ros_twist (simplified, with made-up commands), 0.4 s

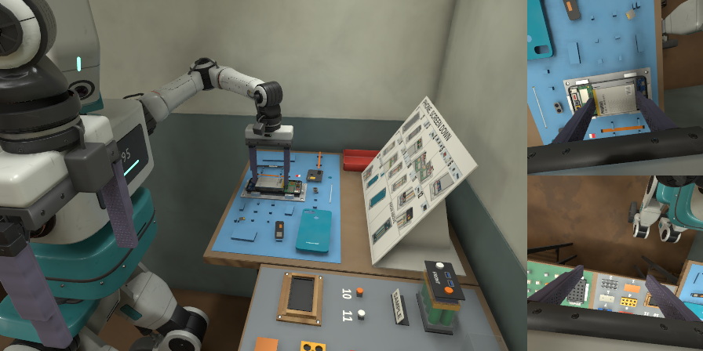R 292 -330 285, 0 0 -100, 0 100 0, 128. L 395 328 39, 0 0 -100, -100 4 0, 82. Base. Camera 522 -582 568, -14 86 -49, 99 14 -3

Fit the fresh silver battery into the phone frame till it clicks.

right_twist: {linear: {x: 0.000, y: 0.000, z: 0.000}, angular: {x: 0.00, y: 0.00, z: 0.00}}
right_gripper: {position: 0.128}
left_twist: {linear: {x: 0.001, y: 0.002, z: -0.014}, angular: {x: 0.00, y: 0.00, z: 0.00}}
left_gripper: {position: 0.079}
cmd_vel: {linear: {x: 0.000, y: 0.000}, angular: {z: 0.000}}
